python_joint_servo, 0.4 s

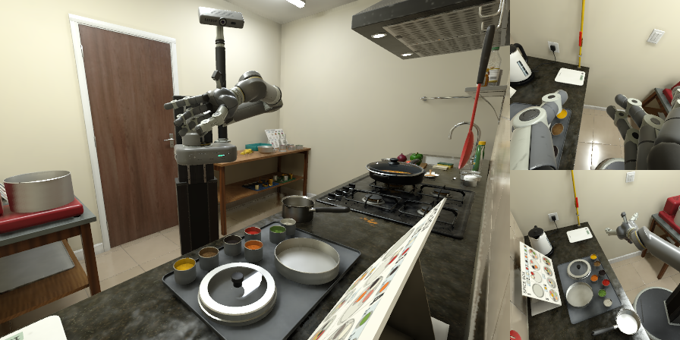R joints -85 74 -103 123 16 45 117, 553 -89 396, 35 -83 -43, -89 -44 14, 87, tips 0 -63 180, 30 126 155, 0 47 179, -30 35 186. Torso joints 850. Camera 1299 -174 419, -91 35 -22, 36 93 0
arm.servo_j([-1.479, 1.299, -1.794, 2.140, 0.286, 0.777, 2.048])
arm.gripper.move(0.087)
arm.move_thumb(0.000, -0.063, 0.180)
arm.move_index(0.030, 0.126, 0.155)
arm.move_middle(0.000, 0.047, 0.179)
arm.move_ring(-0.030, 0.035, 0.186)
torso.move(0.850)

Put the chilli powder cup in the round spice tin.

arm.servo_j([-1.605, 1.332, -1.785, 2.180, 0.621, 0.853, 1.697])
arm.gripper.move(0.076)
arm.move_thumb(0.000, -0.055, 0.178)
arm.move_middle(0.000, 0.044, 0.178)
arm.move_ring(-0.030, 0.014, 0.181)
